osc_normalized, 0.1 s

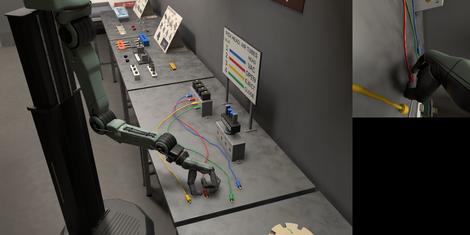R 663 -118 884, 43 -57 -70, 82 58 3, 15, tips 22 32 128, 23 81 130, 8 52 89, -14 49 79. Base. Camera 956 -1050 1862, -34 77 -53, 92 38 -4

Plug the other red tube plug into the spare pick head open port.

[0.000, 0.000, 0.000, 0.000, 0.000, 0.000, 0.75, 0.000, 0.013, -0.006, -0.003, -0.008, -0.001, 0.000, 0.000, 0.000, 0.000, 0.000, 0.000, 0.000, 0.000, 0.000]
